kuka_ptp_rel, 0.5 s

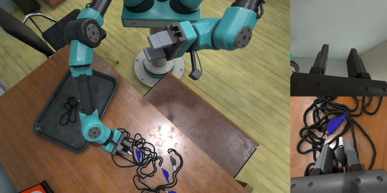R joints 7 76 50 -143 -42 -110, 895 -110 130, 33 64 -70, 93 -33 14, 29. L joints -8 29 97 111 58 136, 649 2 564, 49 -84 23, 1 26 96, 40. Camera 900 29 907, -33 -9 -94, -10 99 -6

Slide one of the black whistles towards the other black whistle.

R: PTP_REL {A1 -0.04, A2 0.15, A3 -0.25, A4 -0.03, A5 -0.09, A6 0.11}
R: GRIP(0.3)
